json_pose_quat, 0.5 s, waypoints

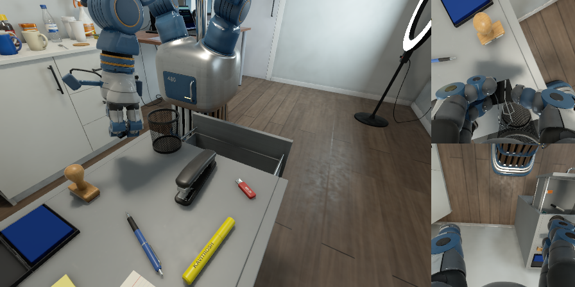R 411 -91 567, 0 0 -100, 0 100 0, 115, tips 0 -72 116, 15 70 117, -15 70 117. L 654 210 343, 26 -1 -96, -39 -92 -10, 20, tips 0 22 106, 15 -17 107, -16 -24 110. Camera 879 565 569, -72 -38 -58, -48 88 3
{"right": {"position": [0.411, -0.091, 0.567], "rotation": [0.000, 0.000, 1.000, 0.000], "gripper": 0.115, "thumb": [0.000, -0.072, 0.116], "index": [0.015, 0.070, 0.117], "middle": [-0.015, 0.070, 0.117]}, "left": {"position": [0.654, 0.210, 0.343], "rotation": [0.025, -0.970, 0.204, -0.130], "gripper": 0.020, "thumb": [0.000, 0.022, 0.106], "index": [0.015, -0.017, 0.107], "middle": [-0.016, -0.024, 0.110]}}

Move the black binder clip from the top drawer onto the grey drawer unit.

{"right": {"position": [0.411, -0.091, 0.568]}, "left": {"position": [0.650, 0.207, 0.278], "rotation": [0.026, -0.968, 0.210, -0.133], "gripper": 0.006, "thumb": [0.000, 0.020, 0.106], "index": [0.015, -0.019, 0.108], "middle": [-0.013, -0.017, 0.107]}}
